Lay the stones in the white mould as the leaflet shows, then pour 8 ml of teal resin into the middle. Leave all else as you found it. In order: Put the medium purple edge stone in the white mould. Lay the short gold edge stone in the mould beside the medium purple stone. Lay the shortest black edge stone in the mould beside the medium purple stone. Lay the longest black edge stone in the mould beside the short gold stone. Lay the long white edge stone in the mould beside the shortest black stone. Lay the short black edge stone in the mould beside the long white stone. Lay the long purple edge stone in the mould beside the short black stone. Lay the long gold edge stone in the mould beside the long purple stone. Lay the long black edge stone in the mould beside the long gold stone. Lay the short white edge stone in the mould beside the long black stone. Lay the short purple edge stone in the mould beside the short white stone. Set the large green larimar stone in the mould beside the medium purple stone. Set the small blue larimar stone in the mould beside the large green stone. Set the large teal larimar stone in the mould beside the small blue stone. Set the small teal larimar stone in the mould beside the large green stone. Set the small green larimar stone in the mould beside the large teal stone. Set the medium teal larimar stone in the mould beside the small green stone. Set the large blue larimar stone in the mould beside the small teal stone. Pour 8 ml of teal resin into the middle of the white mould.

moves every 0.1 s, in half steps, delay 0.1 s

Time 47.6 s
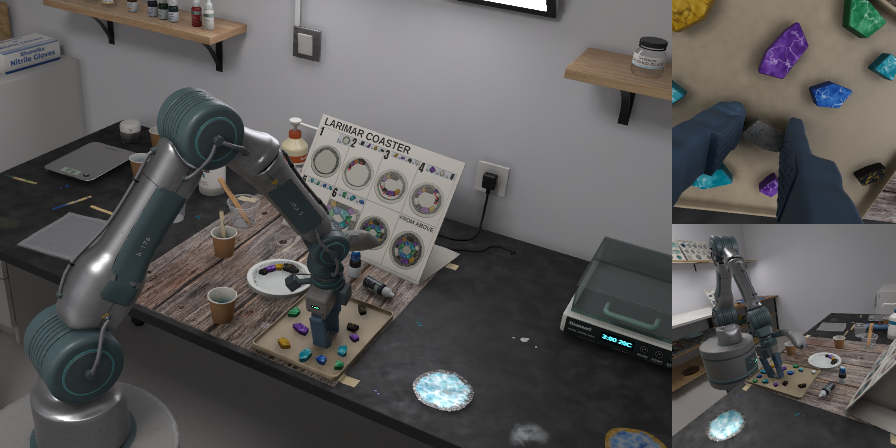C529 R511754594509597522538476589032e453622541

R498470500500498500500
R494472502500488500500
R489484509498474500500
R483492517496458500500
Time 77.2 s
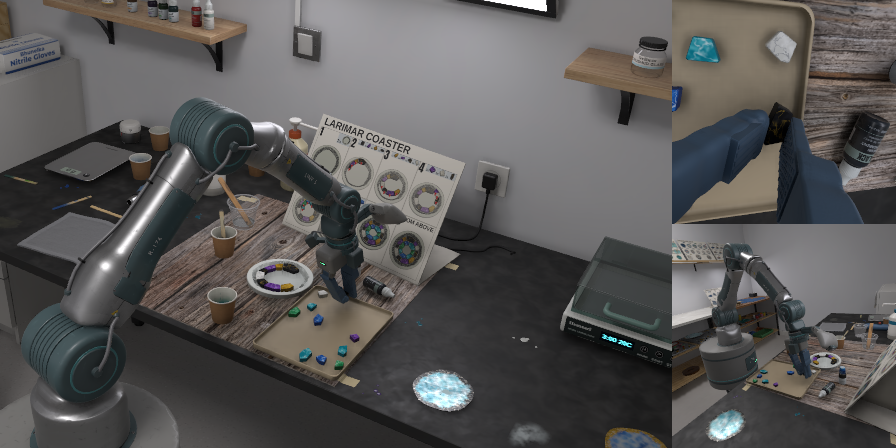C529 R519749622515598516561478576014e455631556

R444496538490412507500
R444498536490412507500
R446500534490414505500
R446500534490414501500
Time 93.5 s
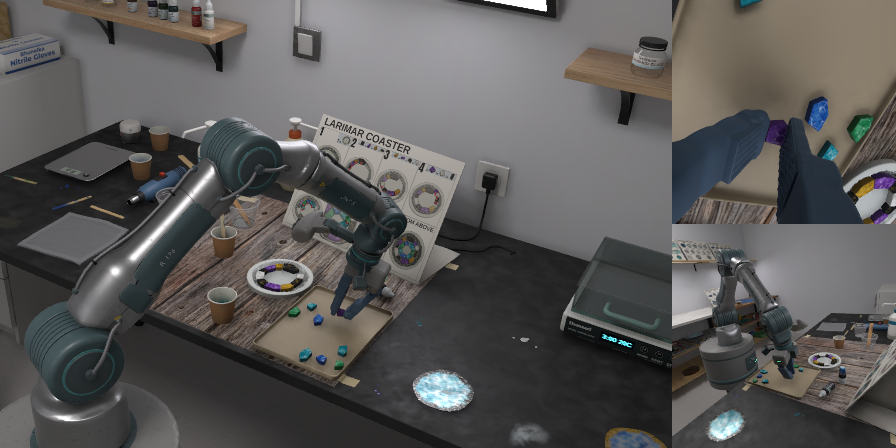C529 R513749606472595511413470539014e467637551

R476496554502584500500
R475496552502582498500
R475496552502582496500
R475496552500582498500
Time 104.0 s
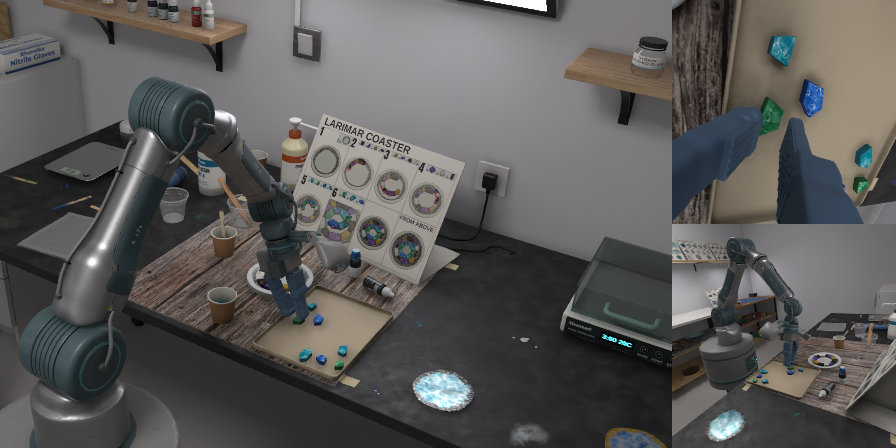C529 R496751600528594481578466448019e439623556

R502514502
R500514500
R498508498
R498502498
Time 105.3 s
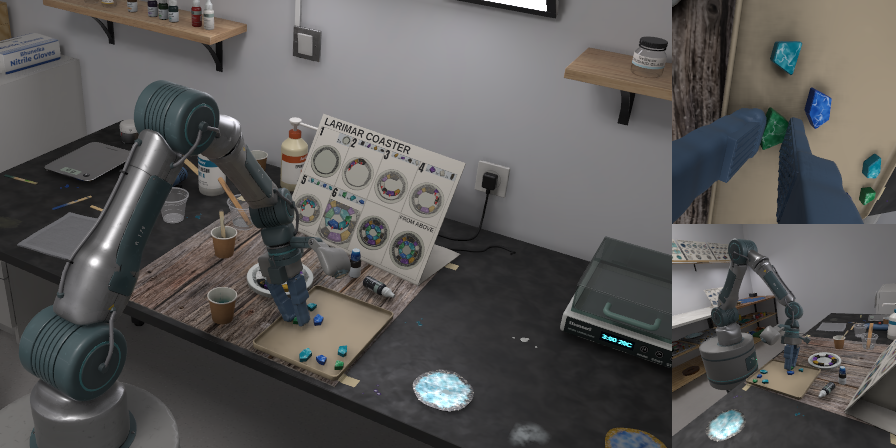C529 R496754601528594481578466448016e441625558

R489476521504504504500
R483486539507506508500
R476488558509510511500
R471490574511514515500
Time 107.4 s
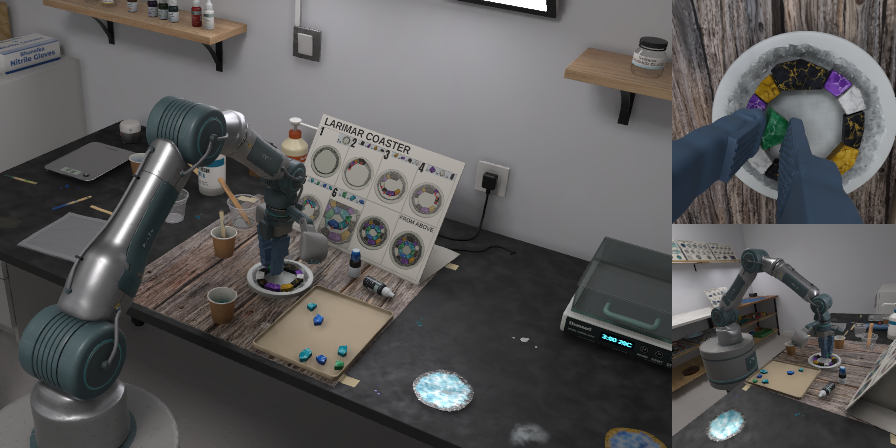C529 R479753646495600506565507424016e442637572

R498510498
R498508498
R498504498
R498500498500500500504
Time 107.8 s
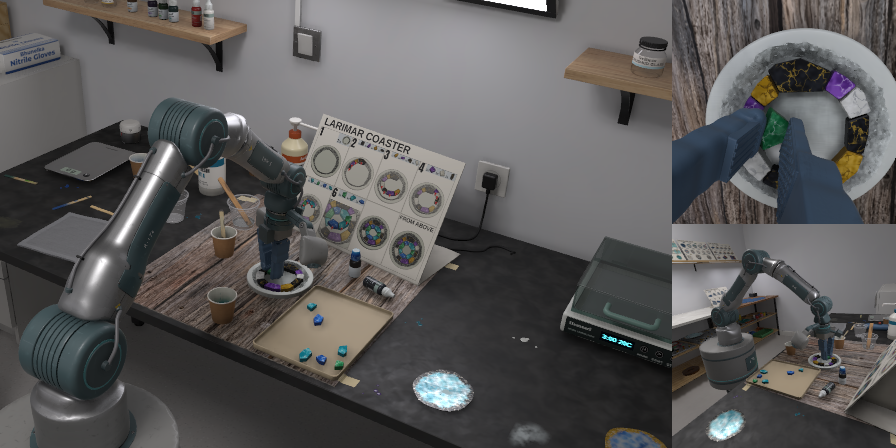C529 R479755646495600505565507424016e443638573

hold
hold
R500486498
R500474496500502500500
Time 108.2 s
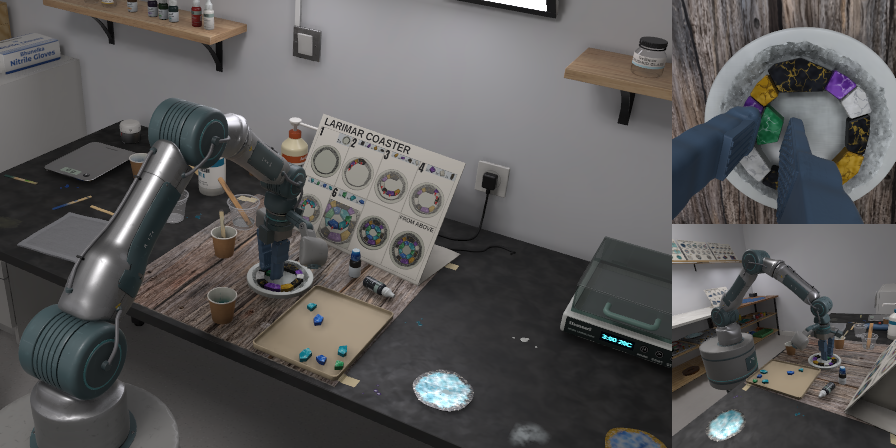C529 R479755646495600505565507424020e443638573

R505474482498510498500
R510484463496518496500
R518486441492530495503
R525486422489540493500
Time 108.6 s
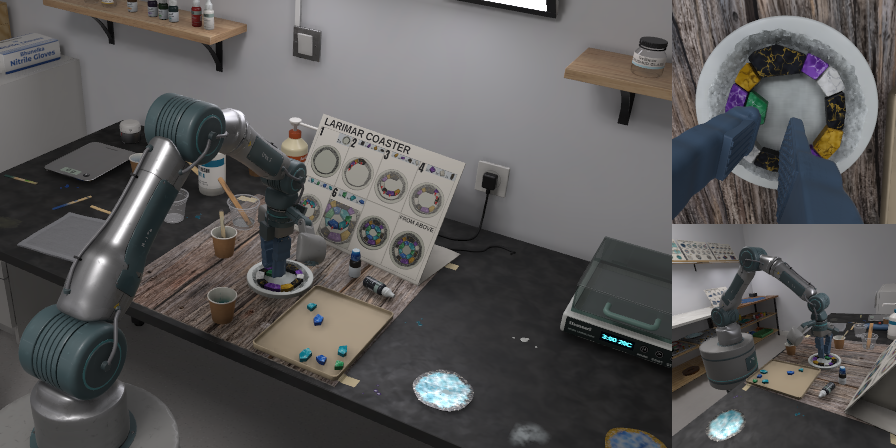C529 R481751640497600504557504418020e442635570

R532488404486550493500
R535490391484556493500
R537490387482558495495
R536492385480560497500
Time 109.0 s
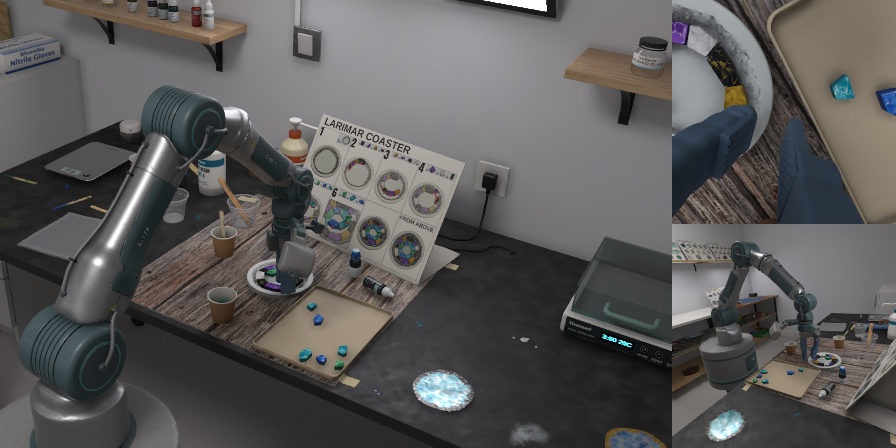C529 R488749619501600494521494403023e443628562

R538494385480560499500
R538496385480558501506
R536500385480558503500
R535502387480558505500
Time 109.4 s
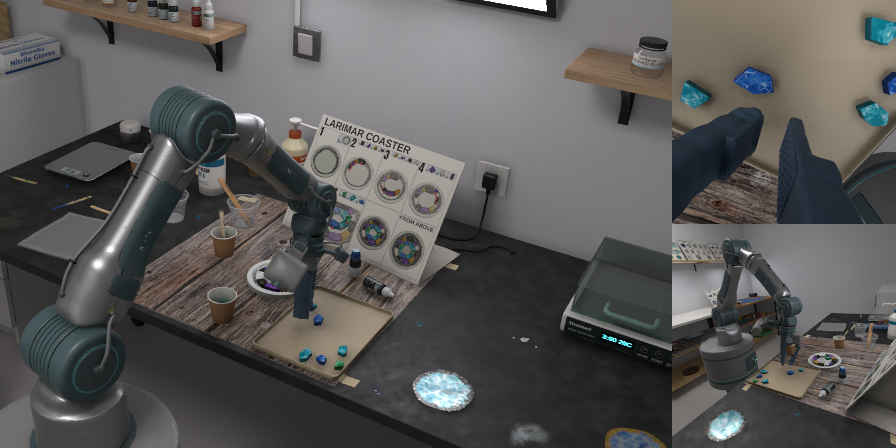C529 R496748595495598481477480405018e448626554

R531502400484552505500
R526504416486544507500
R520504437488532507500
R515504455492524505500
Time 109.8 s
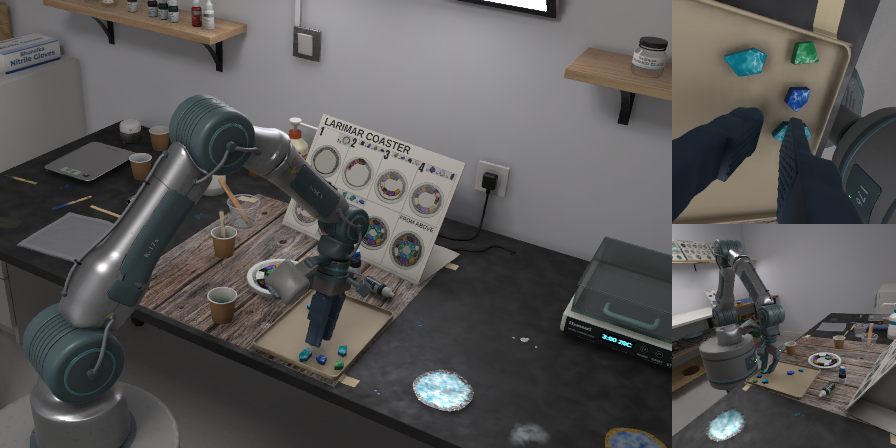C529 R503750574481595475446469422018e457627547

R506502472496514500500
R501502482498508500500
R499500492
hold
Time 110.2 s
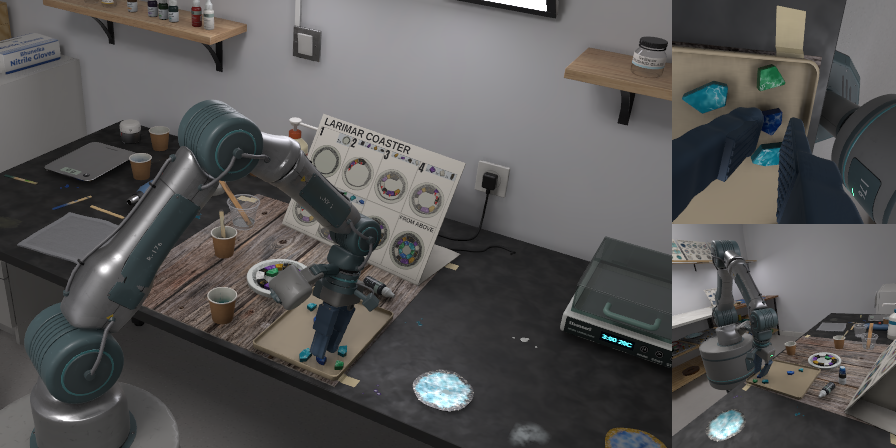C529 R505751569478594475439466429018e460628544

hold
hold
R498506494498500500500
R499514492
R500516494
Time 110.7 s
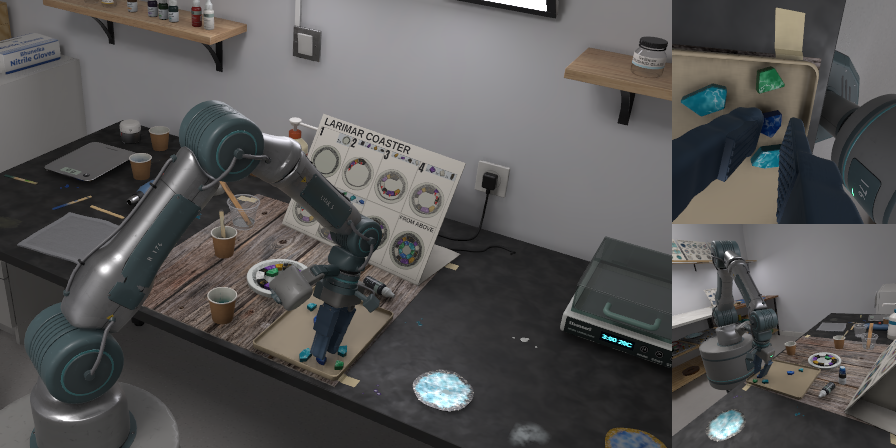C529 R505751569478594474439466429018e461628545

R498512496
R498508498
R498504498
hold
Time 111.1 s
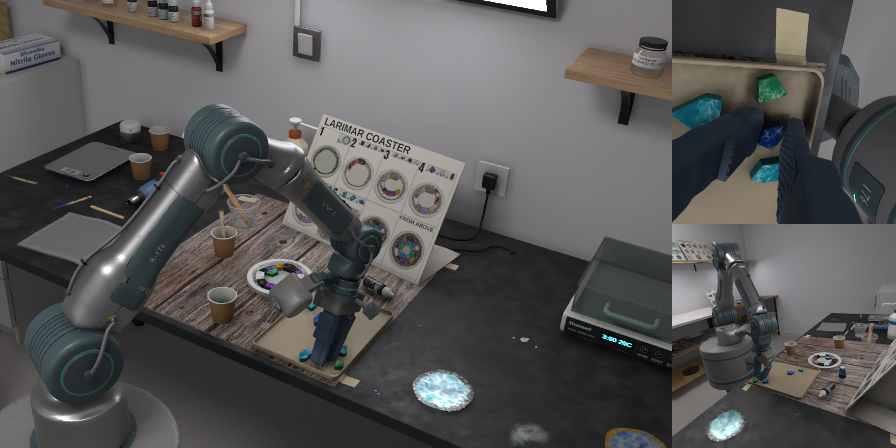C529 R505755568477594474439465429018e462630545

R498500498500500500495
hold
hold
R498500498500500500505
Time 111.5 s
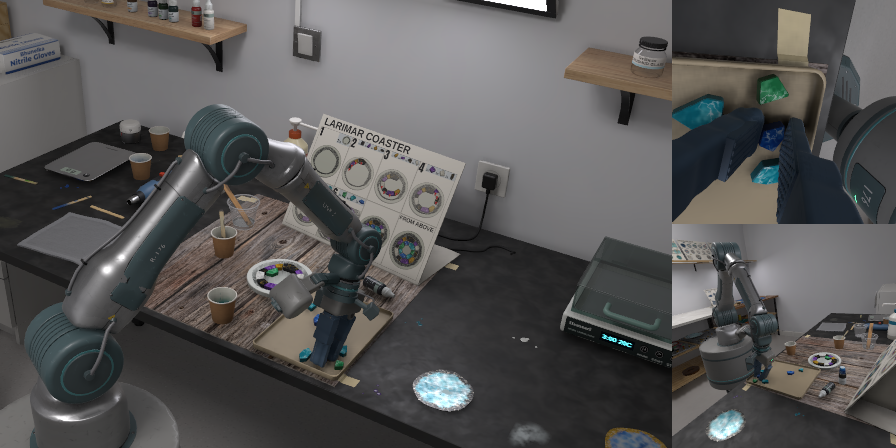C529 R505755568478594474439465429018e462630545

R498496498
R498482498
R496470500500502500500
R493472514500512498500
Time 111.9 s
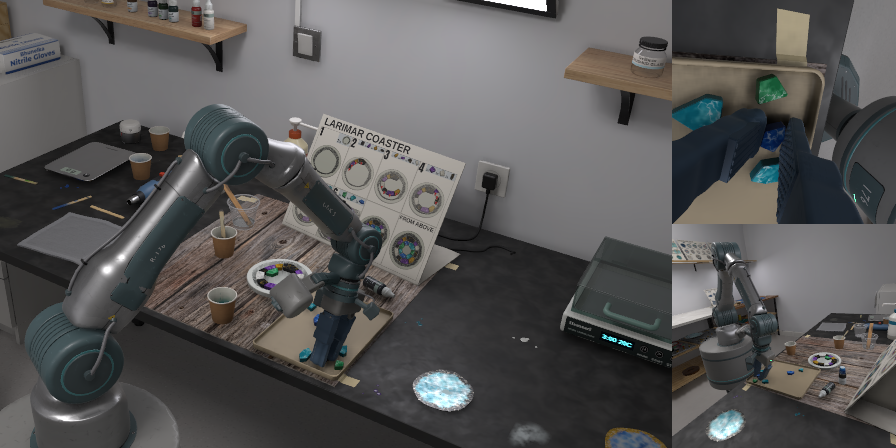C529 R505754568477594474439465429016e462629545

R490484531502526498500
R485490549502542498500
R482492563502556498500
R477490580502568498500
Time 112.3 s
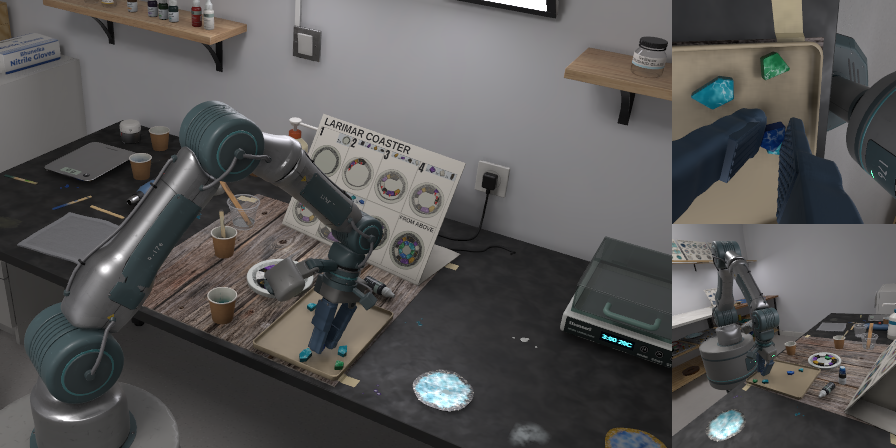C529 R503750574474594478426466442016e460629546

R474490590504576496500
R474492594504580494500
R472494594504582496500
R472496596504582496500
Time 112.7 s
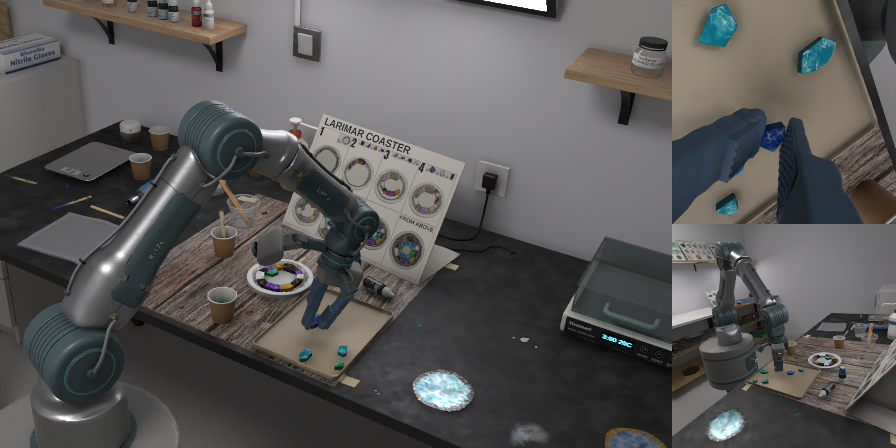C529 R499749593470595495405470490016e459630549

R474496596502582494500
R474496594502582494500
R474498594502582494500
R474500596500582494500
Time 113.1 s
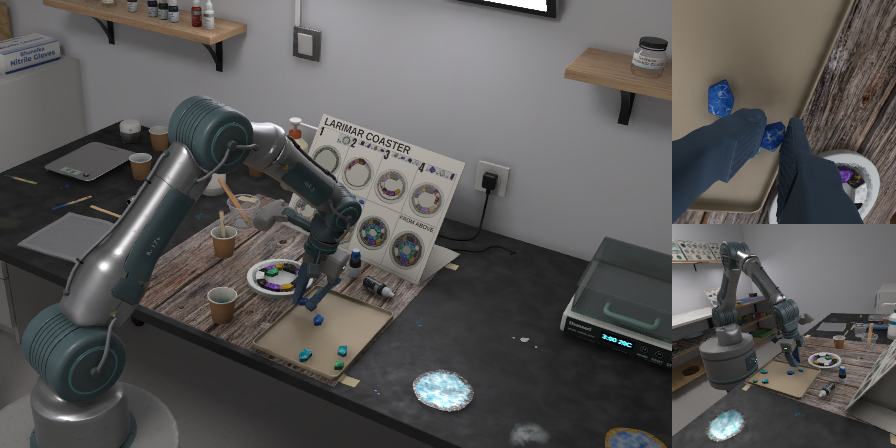C529 R493749614476596511416473547016e454629553

R474502596498580496500
R474502596498580496500
R474502592500580494500
R476504584500572494500
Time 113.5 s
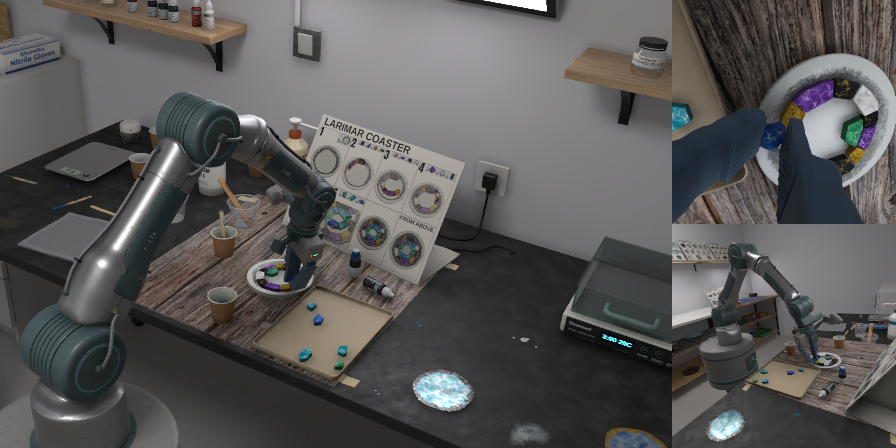C529 R488749635488597520458477588016e448631561

R481504569500560496500
R485504553500544498500
R489502539500532498500
R491502523500520498500
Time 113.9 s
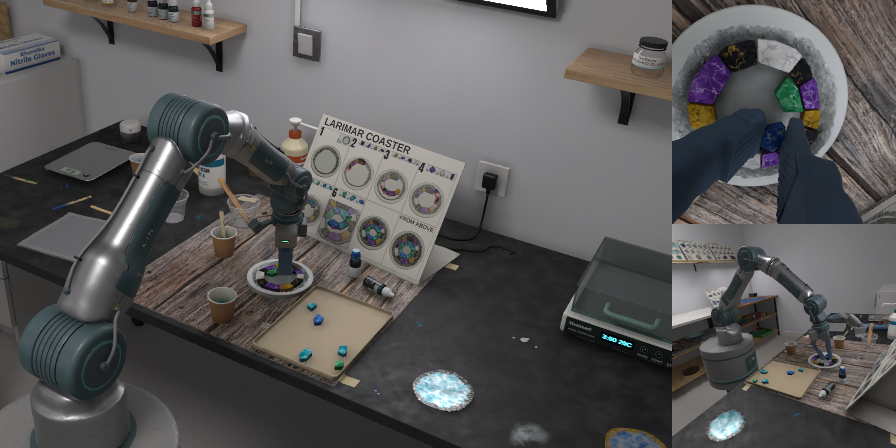C529 R484751650500598521501479598016e444634569

R495502512500510500500
R498498504500504500500
hold
hold
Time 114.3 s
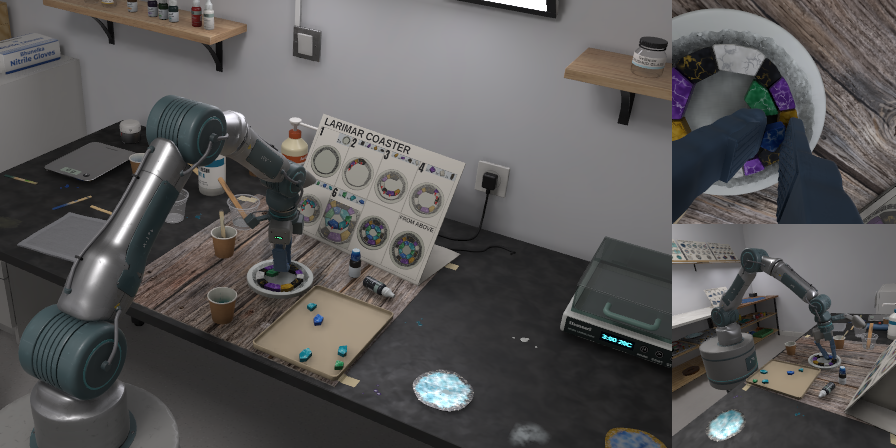C529 R483752654502598521512479597016e443636571

hold
R496500496500502500500
R494502494
R496502496
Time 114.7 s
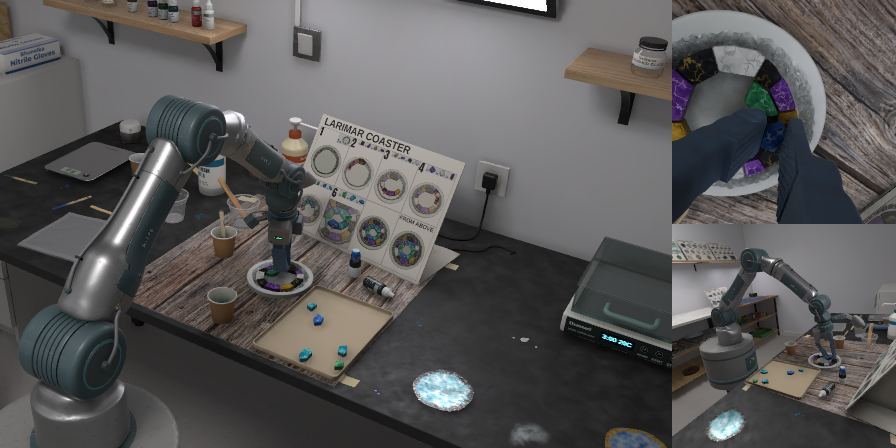C529 R483752654502598521512479597016e442636571

R498502498
R498502498
R498502498500500498514
R498500498500500498504
